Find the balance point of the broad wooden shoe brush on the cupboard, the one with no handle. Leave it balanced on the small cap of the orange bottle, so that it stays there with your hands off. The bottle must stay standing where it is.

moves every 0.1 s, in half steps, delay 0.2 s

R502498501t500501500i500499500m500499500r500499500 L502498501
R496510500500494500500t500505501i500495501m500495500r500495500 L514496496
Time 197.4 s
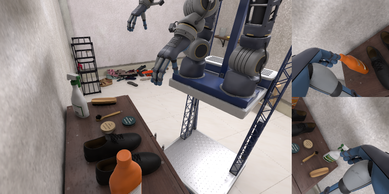C532 R490529477500600500425500433081t513490603i518589604m503590605r489590602e584463478 L516546360500600500575500566080t513510603i518411604m503411605r489410602e601463410

R485526498500484500500i500494501 L532494488
R472544496500478500500t500505501m500495500r500495500 L549490477
R461558492500476500500t500505501m500499500 L564486467
R453572490500476500500t500511501i500495501m500498500 L573486463
R448580492500478500500t500500499i500499500 L578486463
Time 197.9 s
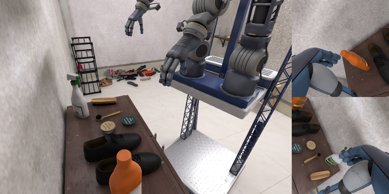C532 R484538476500600500436500423075t513496605i518583605m503584605r490583602e570462475 L526545355500600500575500566080t513510603i518411604m503411605r489410602e607462412

R444586490499478502500t500497500i500501500 L575486464
R442588489499476502500 L566486468
R442588489500476500500t500498500 L553490474
R442586489500476500500 L540492481
R444586490499478502500 L526494489
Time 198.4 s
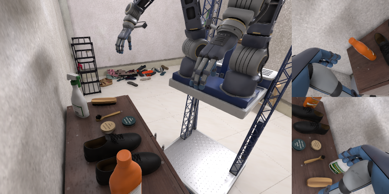C532 R468562472501600500454500411074t513496605i518583606m503583605r490583602e535469465 L543542346500600500575500566080t513510603i518411604m503411605r489410602e615461416

R444586490501478503500
R444588490502476501500 L504498500
R446588491500476500500
R448588490499478502500
R448590490499478502500
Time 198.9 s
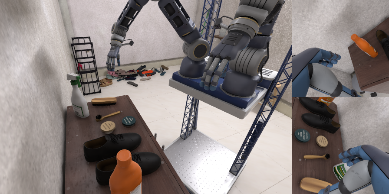C532 R454584469501600500473501404074t513496605i518583606m503583605r490583602e513482463 L547541344500600500575500566080t513510603i518411604m503411605r489410602e616461416

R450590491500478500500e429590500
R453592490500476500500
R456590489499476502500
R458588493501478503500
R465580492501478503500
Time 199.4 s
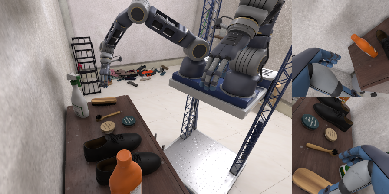C532 R440609466501600500495500400074t513496605i518583606m503583605r490583602e492506464 L547541344500600500575500566080t513510603i518411604m503411605r489410602e616461416

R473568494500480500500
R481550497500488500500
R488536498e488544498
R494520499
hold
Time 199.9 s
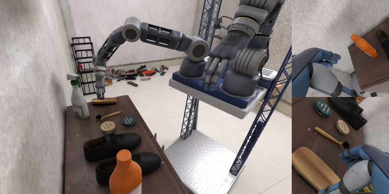C532 R431629465501600500511500401074t513496605i518583606m503583605r490583602e482530467 L547541344500600500575500566080t513510603i518411604m503411605r489410602e616461416

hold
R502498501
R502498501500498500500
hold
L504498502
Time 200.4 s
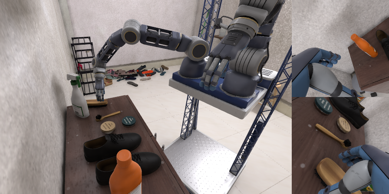C532 R431630465500600500511500401074t513496605i518583606m503583605r490583602e482531467 L547541344500600500575500566080t513510603i518411604m503411605r489410602e616462416

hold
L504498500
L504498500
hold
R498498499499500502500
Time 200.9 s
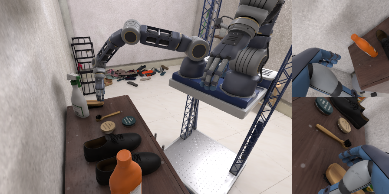C532 R431630465500600500512500401074t513496605i518583606m503583605r490583602e482532467 L547541344500600500575500566080t513510603i518411604m503411605r489410602e616462417

R484498491499500506500
R468498483499500511500
R459498475498500512500 L502498501
R455498473499500513500
R461500479499500513500
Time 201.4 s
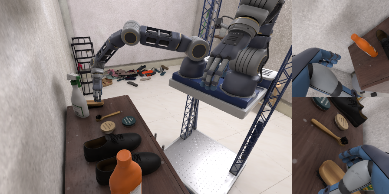C532 R426630462495600499512500401074t513496605i518583606m503583605r490583602e482533466 L547541344500600500575500566080t513510603i518411604m503411605r489410602e616462417

R472498485499500511500
R486496492499502506500
hold
hold
hold
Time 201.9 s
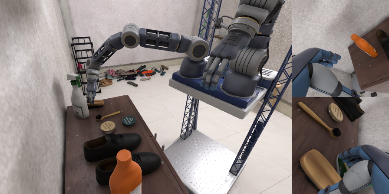C532 R418630457486599499511500401074t513496605i518583606m503583605r490583602e481536466 L547541344500600500575500566080t513510603i518411604m503411605r489410602e616462417

hold
hold
R504496502
hold
R504498502
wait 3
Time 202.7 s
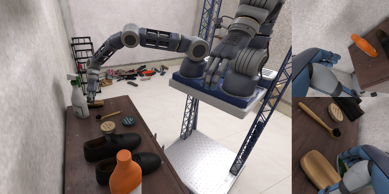C532 R418630457487599499511500401074t513496605i518583606m503583605r490583602e481536466 L547541344500600500575500566080t513510603i518411604m503411605r489410602e616462417

R502502501
R500508500
R500510500
R503510499
R502508501
R502508501
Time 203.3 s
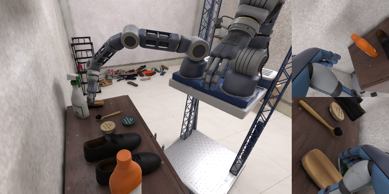C532 R418632457487599499511500401074t513496605i518583606m503583605r490583602e481537466 L547541344500600500575500566080t513510603i518411604m503411605r489410602e616462417

R500508500
R500510500
R502510501
R503510499
R502508501
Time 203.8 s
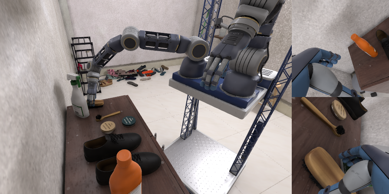C532 R418635457486599499511500401074t513496605i518583606m503583605r490583602e480540467 L547541344500600500575500566080t513510603i518411604m503411605r489410602e616462417

R502508501
R500508500
hold
hold
hold
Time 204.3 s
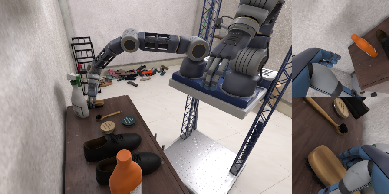C532 R417638457486599499511500401074t513496605i518583606m503583605r490583602e480542467 L547541344500600500575500566080t513510603i518411604m503411605r489410602e616462417

Rt500507500i500493500m500492500r500492500
Rt500511500i500489500m500488500r500488500
Rt500510500i500490500m500488500r500489500
Rt500510500i500490500m500488500r500488500
Rt500498500i500490500m500489500r500489500
Ri500491500m500498500r500495500
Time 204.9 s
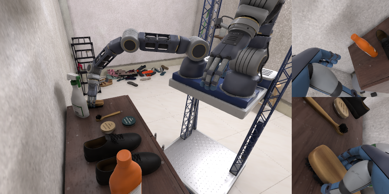C532 R417638457486599499511500401049t513507605i518570606m503569605r490569602e480542467 L547541344500600500575500566080t513510603i518411604m503411605r489410602e616462417

Rt500510499i500499499m500500499r500499500
Rt501528496i500496499m500497499r500497499
Rt503538491i499489497m500492498r500495499
Ri499484497m500490498
Rt501535490i500479496m501485497
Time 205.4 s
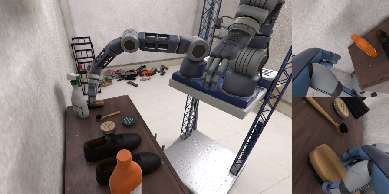C532 R417638457486599499511500401045t514510605i518567605m503567605r489566602e480542467 L547541344500600500575500566080t513510603i518411604m503411605r489410602e616462417

Rm501485496
Rr501493499
hold
hold
R505486503
R510472503
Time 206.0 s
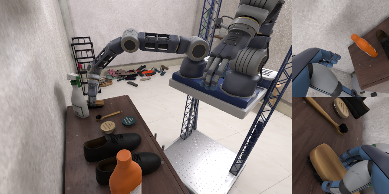C532 R417638457486599499511500401043t515510605i518566606m504565605r489565602e480542467 L547541344500600500575500566080t513510603i518411604m503411605r489410602e616462417

R511454504t499536490i499482496m500487497e507458488
R516440504
R519422503t499535490
R523408508
R525400509t499534491i500483497m501488497
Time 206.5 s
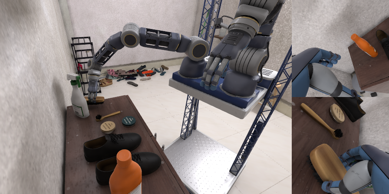C532 R420629458486599499511500401044t514510605i517566605m503565605r489565602e481533465 L547541344500600500575500566080t513510603i518411604m503411605r489410602e616461417

R527396508
R526394507t498533491r501494499e535424490
R527394508e538428489
R527394508e541432493
R528394507i500484497
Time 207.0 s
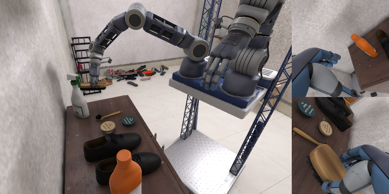C532 R426603460486599498511500401044t513509605i517566606m504566606r490565603e489511464 L547541344500600500575500566080t513510603i518411604m503411605r489410602e616461417

R530396499
R535398490
R541406472
R546418454
R551436437t501533492r500494499
